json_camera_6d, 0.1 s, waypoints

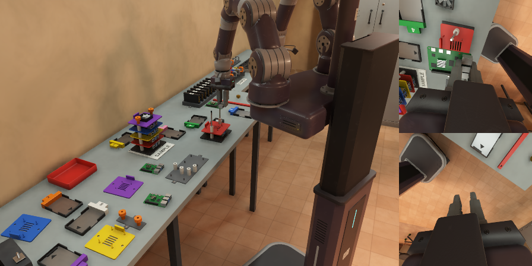R 358 -259 1600, 3 88 47, -21 -45 87, 21. L 104 -132 1483, 4 88 47, 89 18 -42, 18. Base. Camera 1604, -4 -88 -47
{"right": {"position": [0.358, -0.259, 1.600], "rotation": [-0.978, 0.127, -0.166, -0.206, -0.454, 0.867], "gripper": 0.021}, "left": {"position": [0.104, -0.132, 1.483], "rotation": [0.457, -0.429, 0.779, 0.889, 0.184, -0.420], "gripper": 0.018}, "base": [0.000, 0.000, 0.000]}

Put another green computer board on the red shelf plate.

{"right": {"position": [0.358, -0.259, 1.600], "rotation": [-0.978, 0.127, -0.165, -0.206, -0.454, 0.867], "gripper": 0.021}, "left": {"position": [0.106, -0.110, 1.495], "rotation": [0.457, -0.431, 0.778, 0.889, 0.185, -0.419], "gripper": 0.000}, "base": [0.000, 0.000, 0.000]}
